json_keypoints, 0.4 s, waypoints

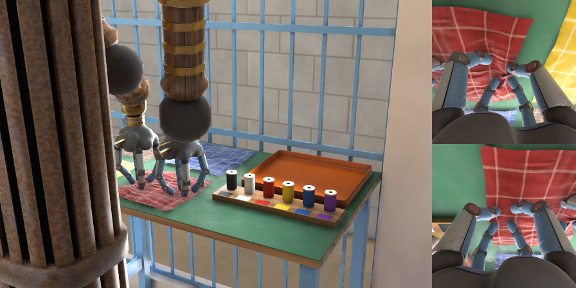R 465 65 -1, 0 0 -100, 70 71 0, 28, tips 0 -24 179, 34 0 179, -1 23 180, -34 0 179. L 462 230 -1, 0 -1 -100, -72 70 -1, 32, tips 0 22 179, 50 1 179, 0 -29 179, -25 0 179. Base. Camera -643 -751 618, 80 50 -33, 52 -85 -2
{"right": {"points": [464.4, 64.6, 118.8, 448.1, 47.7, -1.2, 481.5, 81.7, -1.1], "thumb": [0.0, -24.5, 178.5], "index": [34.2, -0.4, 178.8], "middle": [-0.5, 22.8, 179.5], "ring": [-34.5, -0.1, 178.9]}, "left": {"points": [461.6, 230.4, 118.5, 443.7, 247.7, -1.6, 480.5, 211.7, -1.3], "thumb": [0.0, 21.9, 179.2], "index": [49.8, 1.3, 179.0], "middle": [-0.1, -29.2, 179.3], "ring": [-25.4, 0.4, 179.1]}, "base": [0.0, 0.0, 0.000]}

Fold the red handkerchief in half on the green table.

{"right": {"points": [463.2, 64.6, 118.1, 451.4, 52.7, -1.9, 474.8, 76.6, -1.9], "thumb": [0.0, -18.0, 178.5], "index": [34.5, -0.3, 178.9], "middle": [-0.2, 14.2, 179.1], "ring": [-33.4, 0.0, 178.5]}, "left": {"points": [460.2, 232.1, 116.0, 445.3, 246.0, -4.3, 476.7, 215.3, -3.7], "thumb": [0.0, 12.8, 178.3], "index": [49.4, -0.2, 179.7], "middle": [-0.1, -30.2, 179.3], "ring": [-16.7, 0.0, 178.3]}, "base": [0.2, 0.0, 0.000]}
